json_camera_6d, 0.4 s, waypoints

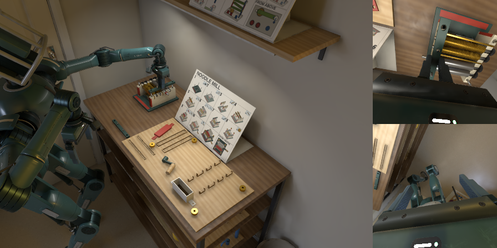R -365 85 1034, 0 76 65, -13 65 -75, 110. L -141 -220 1660, 0 76 65, -60 -52 60, 18. Base. Camera 1854, 0 -76 -65
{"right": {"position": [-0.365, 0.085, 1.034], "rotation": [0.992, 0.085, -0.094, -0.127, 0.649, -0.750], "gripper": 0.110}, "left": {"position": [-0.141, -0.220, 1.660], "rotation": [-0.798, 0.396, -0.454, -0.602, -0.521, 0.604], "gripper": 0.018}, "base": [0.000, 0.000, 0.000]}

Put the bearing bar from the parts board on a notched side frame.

{"right": {"position": [-0.365, 0.085, 1.034], "rotation": [0.992, 0.085, -0.094, -0.127, 0.649, -0.750], "gripper": 0.110}, "left": {"position": [-0.142, -0.216, 1.663], "rotation": [-0.804, 0.386, -0.453, -0.595, -0.529, 0.605], "gripper": 0.000}, "base": [0.000, 0.000, 0.000]}
